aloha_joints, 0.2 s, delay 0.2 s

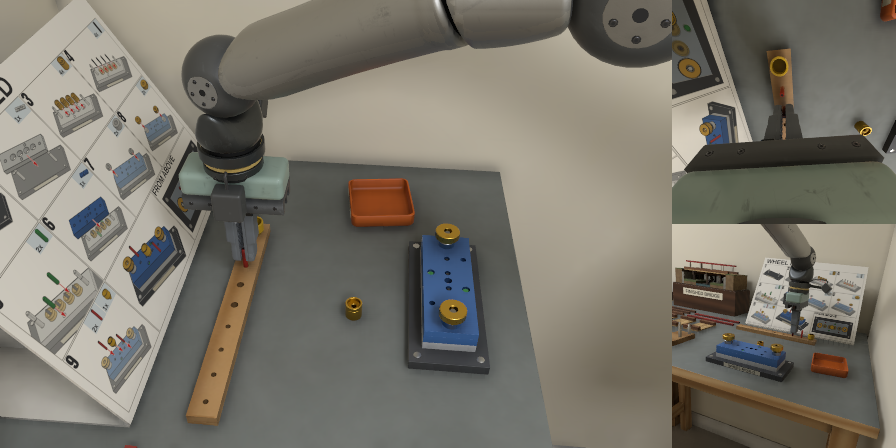R joints 17 64 -1 53 2 63 72, 705 -207 39, 0 0 -100, -100 0 0, 5. Torso joints 556. Base. Camera 546 321 532, 7 -76 -64, -100 -9 0
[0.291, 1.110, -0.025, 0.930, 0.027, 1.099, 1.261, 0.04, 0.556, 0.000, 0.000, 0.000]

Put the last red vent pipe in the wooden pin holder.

[0.291, 1.111, -0.026, 0.931, 0.027, 1.097, 1.261, 0.14, 0.556, 0.000, 0.000, 0.000]
